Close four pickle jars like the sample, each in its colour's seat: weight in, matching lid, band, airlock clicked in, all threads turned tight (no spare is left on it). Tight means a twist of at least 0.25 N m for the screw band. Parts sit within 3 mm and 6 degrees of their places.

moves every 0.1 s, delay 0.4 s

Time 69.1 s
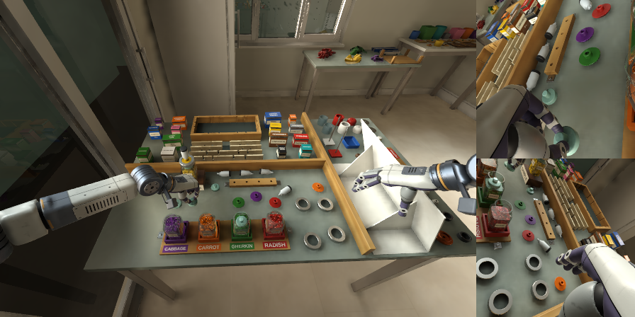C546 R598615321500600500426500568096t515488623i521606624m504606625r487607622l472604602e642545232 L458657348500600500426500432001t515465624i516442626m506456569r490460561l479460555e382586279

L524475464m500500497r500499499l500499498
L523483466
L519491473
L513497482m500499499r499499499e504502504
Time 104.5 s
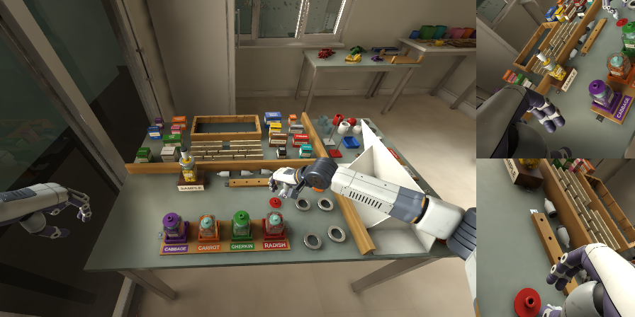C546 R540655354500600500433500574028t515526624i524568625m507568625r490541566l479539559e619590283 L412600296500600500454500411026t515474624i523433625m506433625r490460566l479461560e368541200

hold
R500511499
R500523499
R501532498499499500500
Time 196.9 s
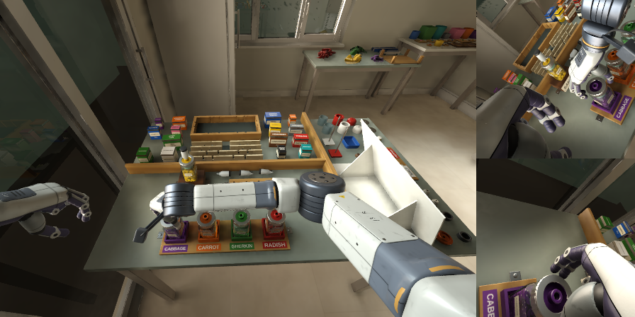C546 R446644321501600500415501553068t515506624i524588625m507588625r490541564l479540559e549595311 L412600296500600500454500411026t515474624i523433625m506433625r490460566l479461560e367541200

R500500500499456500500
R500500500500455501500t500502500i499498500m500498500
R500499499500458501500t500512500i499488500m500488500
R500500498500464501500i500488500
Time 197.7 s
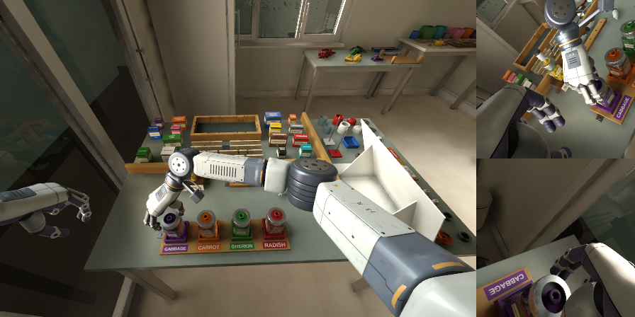C546 R447644321500600500421500439056t515511625i523581626m507581625r490540566l479540559e542587314 L412600296500600500454500411026t515474624i523433625m506433625r490460566l479461560e367541200

R499500500500510500500i498481496r500500497
R499500499500524500500t503544485i498475495m500475493r500500497l501501498e523501505
R499501500500536500500l501501498
R499501500500542500500t503543486i498477495m499476493r500500497l501501498
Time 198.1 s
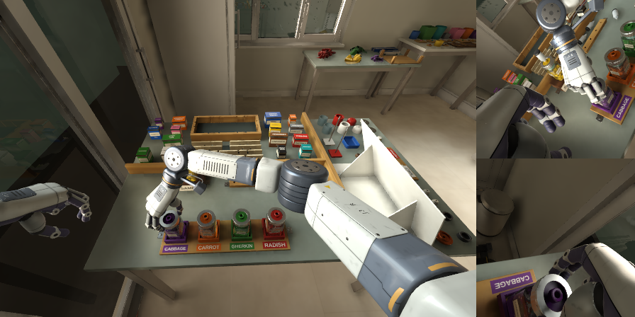C546 R447644321500600500431500428051t516514624i524580625m506581625r490540564l479540557e536587313 L412600296500600500454500411026t515474624i523433625m506433625r490460566l479461560e367541200

R500501500500543501500t503538489i498481497m499480495r500501497l500500498
R500501501500543501500t503532492i498485497m499484496l500500498e521501502
R499501501499542500500t502527494i498488498m500487497r500501498l500500498
R499501500499544500500t502521496i499491499m500490498r500501498l500501498
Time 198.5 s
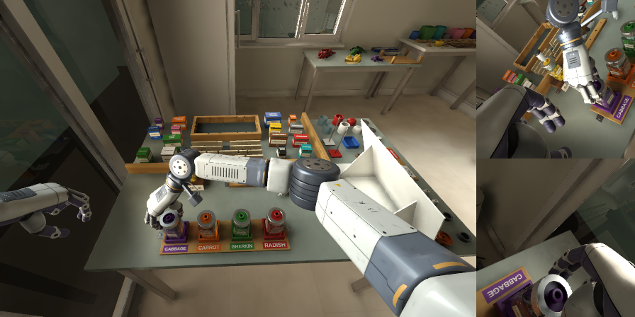C546 R446644321501600501410501456050t515514625i524578625m507580625r490540561l479540555e543587314 L412600296500600500454500411026t515474624i523433625m506433625r490460566l479461560e367541201

R499501501500546500500t502519497
R499501501500550500500t502523496i499490499m500488498r499501499
R499501502500554500500t503531493i498486497m500484496r499502499
R500501502500556499500t504540488i498481496m499480494
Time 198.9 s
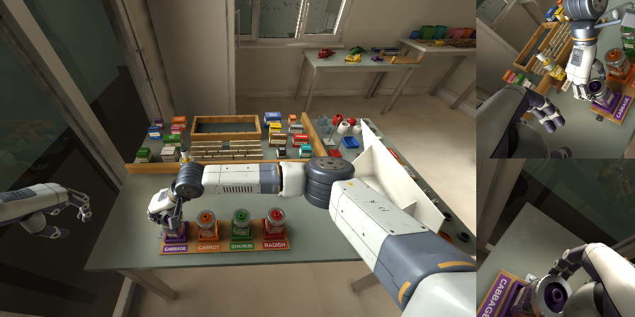C546 R446644321501600500401501513051t515514625i524579625m506580625r490541558l479541552e552587315 L412600296500600500454500411026t515474624i523433625m506433625r490460566l479461560e367541201

R500500501500553499500t505544485i498478495m499477493e462518482
R500500501500546499500t503535491i498483497m499483495
R500500500500531499500t501512499i499494500m500494499
R501499500500516499500t500498500i500501500m501501500r500499500
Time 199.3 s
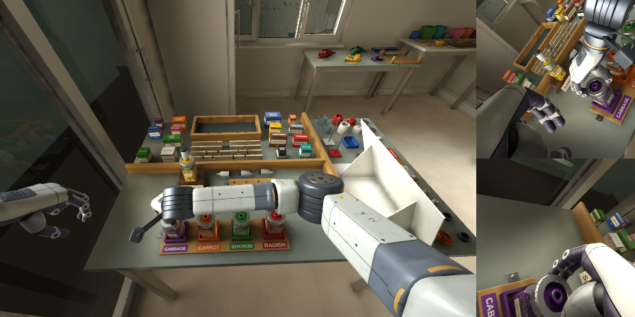C546 R446645321499600499440500580051t515514624i524578625m507580625r490543556l478542551e545598309 L412600296500600500454500411026t515474624i523433625m506433625r490460566l479461560e367541201

R501499500500506499500t500496500i500503500m501503500
Rt500495500i500505500m500505500
Rt500492500i500509500m500509500r500499504l500499504
Rt500495500i500507500m500505500l500499503
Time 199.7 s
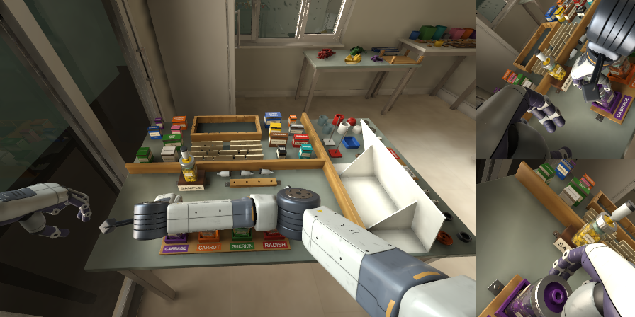C546 R446644321499600500480500598052t515513625i524579625m506581625r490543556l478542551e536602304 L412600296500600500454500411026t515474624i523433625m506433625r490460566l479461560e368541201

Rt500498500i500503500m500502500r500499507l501498506
Rl500499503
R500500500500498500500r500499505l500500503
R500500500500488500500r500500502l500500502
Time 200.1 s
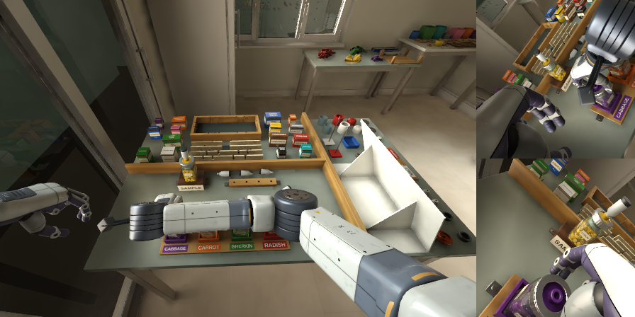C546 R446644321500600500483500599066t515506625i524586625m507588625r490541558l478541553e534602303 L412600296500600500454500411026t515474624i523433625m506433625r490460566l479461560e367541201

R500500500500475500500r500500502l501499502e521492512
R501500500500462500500l501500501
R501501500500453500500l501500501
R501500500500450500500e533480517
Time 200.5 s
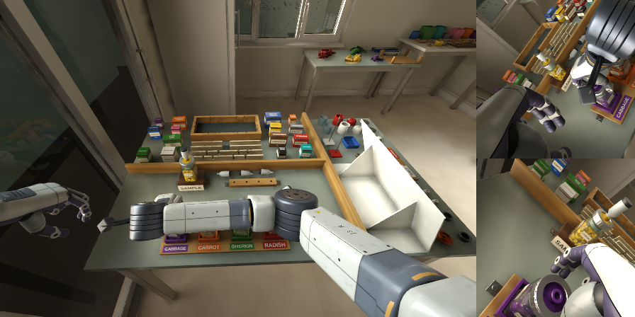C546 R446644321500600500481500598068t515505625i524588625m507588625r490540565l478540557e534602303 L412600296500600500454500411026t515474624i523433625m506433625r490460566l479461560e367541201

R500500499500449500500
R500500499499452501500
R500500500499454501500
R500499501499456501500
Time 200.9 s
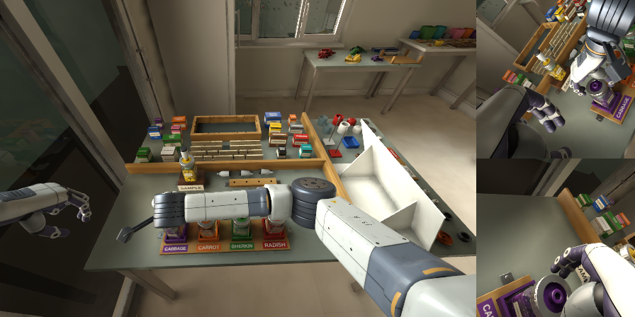C546 R446645321501600500433501574068t515505625i524588625m507588625r490540566l479539559e544598309 L412600296500600500454500411026t515474624i523433625m506433625r490460566l479461560e367541200

R500499501500458501500
R500500500500459501500
R500500500500458500500
R500500499499456500500t500504500i500495500m500495500
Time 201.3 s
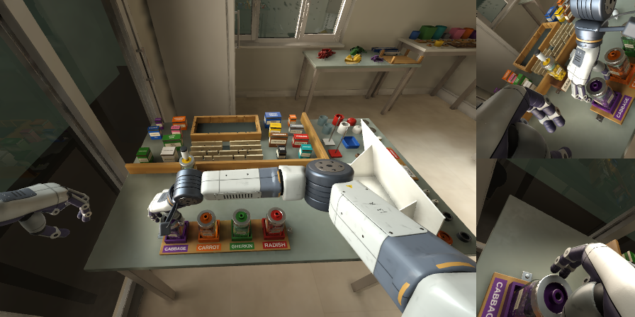C546 R447645321501600500400501509068t515505625i524588625m507588625r490540566l479539559e552587315 L412600296500600500454500411026t515474624i523433625m506433625r490460566l479461560e367541201

R500500499499460500500t500511500i500488500m500488500
R500500499500466501500t500511500m500488500
R500500500500479501500t500498500i500495500m500495500
Rt500506499
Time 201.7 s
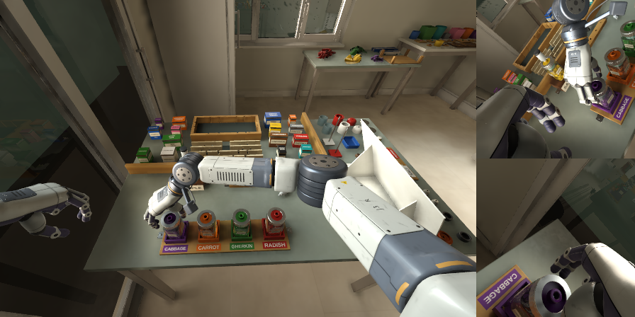C546 R446645321501600501408501460068t515505625i524588625m507588625r490540566l479539559e547586315 L412600296500600500454500411026t515474624i523433625m506433625r490460566l479461560e367541201

R500500500t501525496i499490498m499491497r500500498l500500498
R500500500500502500500t503542489i498482496m499483494r500500497
R499500500500513499500t503546486i498478495m499479493l501500497
R499500500501526499500t503547485i497476494m500477492r500500497e525499506
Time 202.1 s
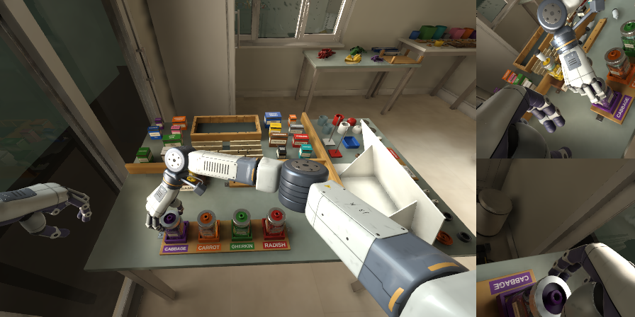C546 R447645320499600500431499428056t515508625i524578626m507579626r490540566l479539559e537586313 L412600296500600500454500411026t515474624i523433625m506433625r490460566l479461560e368541200

R500500500501537500500r500500497l501501498
R500500500500542501500t503544486i497477495m500477493l500500498
R500500500500543501500t503538490i498481496m500481495r500500497l500500498e526498504
R499500501500543500500t503532493i498484497m500483496l500500498
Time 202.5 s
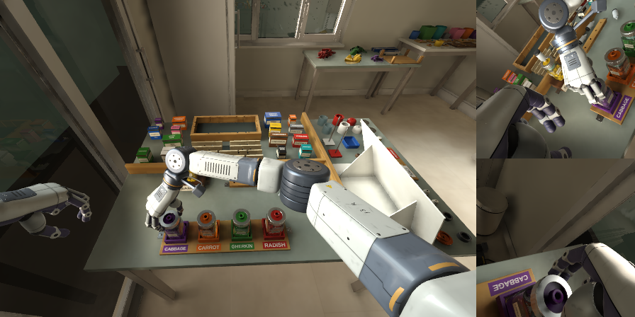C546 R446645321501600500419501441050t515513624i525577625m506579625r490540563l479539556e540586314 L412600296500600500454500411026t515474624i523433625m506433625r490460566l479461560e367541200

R499501500499541500500t503526495i498487498m500486497r500501497l500501498
R500501500499542500500t502521497i498490499m500489498r500501497l500501498
R500501500500546500500t502518498i498491499m500490498l500501498
R500500501500550499500r500501498
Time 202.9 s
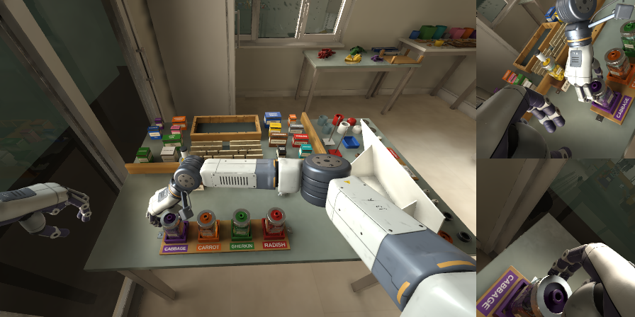C546 R446645320500600501401500487051t514512624i525577625m507579625r490540560l479540554e549586316 L412600296500600500454500411026t515474624i523433625m506433625r490460566l479461560e367542200

R500501501500554499500t503526496i497487498m499486497l500501499
R500501501500556499500t505538491i497481496m499481495r499502499
R500501501500552499500t505545486i497477494m499477492
R501500501500544499500t503533493i498483497m500483496r500501500e465512484
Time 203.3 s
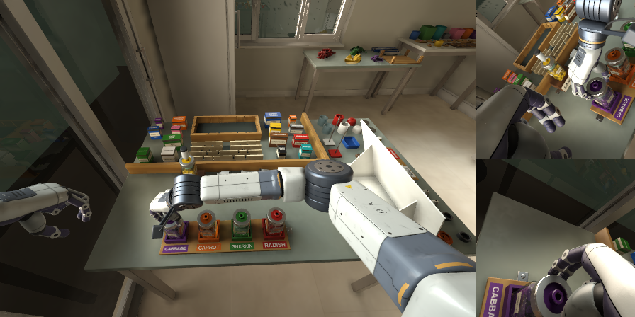C546 R446645320500600500411500546052t514512624i525578625m507579625r490541557l478541552e552589314 L412600296500600500454500411026t515474624i523433625m506433625r490460566l479461560e367541200

R501500500500529499500t500509499i499495499m500495499r500499500
R501499500500515499500t500498500i500502500m500502500r501499500
Rt500496500i500504500m500504500
R501499499500502499500t500495500i500507500m500505500r500500501
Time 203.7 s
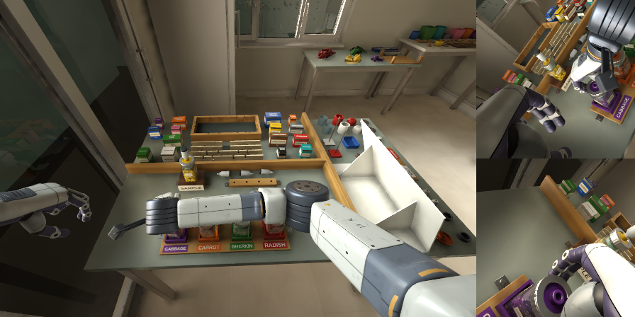C546 R446645321499600499464500593050t515513625i524577625m506579625r490543556l478542551e541599307 L412600296500600500454500411026t515474624i523433625m506433625r490460566l479461560e368541201

Rt500493500i499510500m500508500r500498503l501498503
Rt500496500i499507500m500505500r500499506l501497504
Rt500499500i499503500r500499504l500498505
Rr500500503
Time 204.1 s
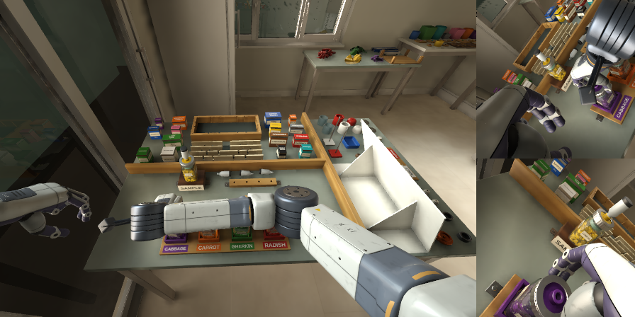C546 R446645321500600500483500599057t515509625i525581625m506582625r491542556l478542551e534600304 L412600296500600500454500411026t515474624i523433625m506433625r490460566l479461560e367541200

Rr500500502l500500502
R500501500l501500502
Rr499500502
Rr499500502l500500502
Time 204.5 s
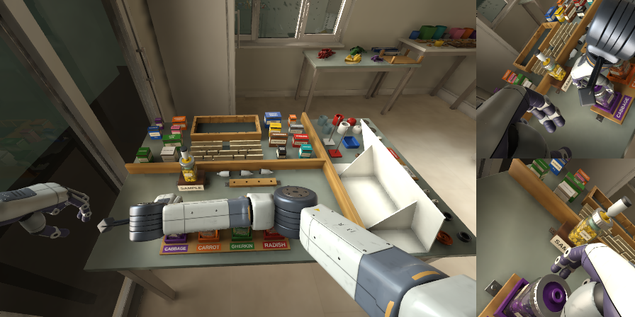C546 R446645321500600500483500599069t515505625i523588625m506588625r491540561l478539556e534600304 L412600296500600500454500411026t515474624i523433625m506433625r490460566l479461560e368541201

Rr500500502l500500502
Rr500500502
hold
R500500499500492500500
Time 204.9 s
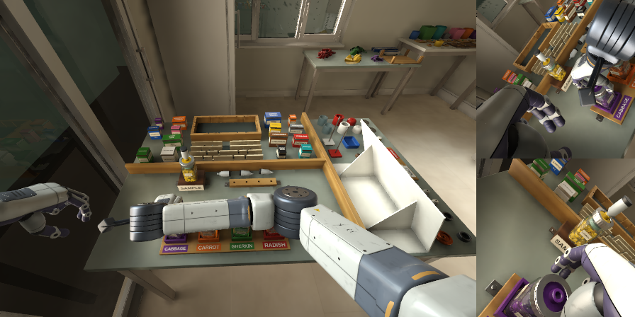C546 R446645321500600500483500599068t515505625i523588625m506588625r490540564l479539558e534600304 L412600296500600500454500411026t515474624i523433625m506433625r490460566l479461560e367541201

R500500499500480500500
R501500500500467500500e528489515
R501500500500457500500
R501500500499451500500
R500500500499449500500
R500499500499450501500e522475515
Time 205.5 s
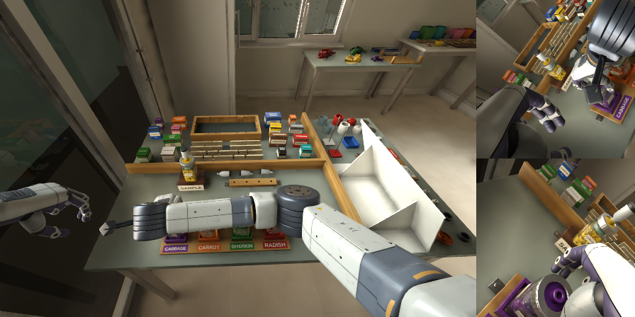C546 R446645321501600500466500594068t515505625i523588625m506588625r490540566l479539560e540599307 L412600296500600500454500411026t515474624i523433625m506433625r490460566l479461560e368541201

R500499500500452501500
R500499500500455501500
R500500500499458501500
R500499500499460501500
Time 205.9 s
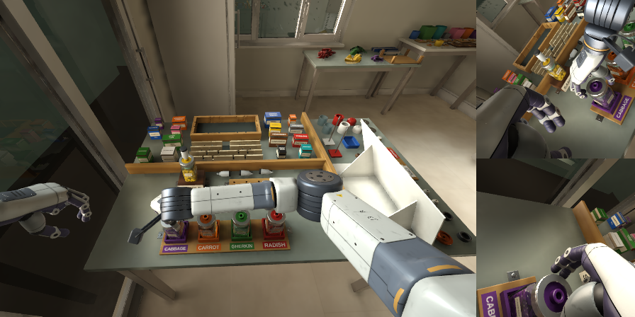C546 R446645320502600500420501560068t515505625i523588625m506588625r490540566l479539560e548593312 L412600296500600500454500411026t515474624i523433625m506433625r490460566l479461560e367541200

R500499500499460500500
R500500500500457500500
R500500499500458501500t500510500i500490500m500489500
R500500499500463501500t500511500i500488500m500488500
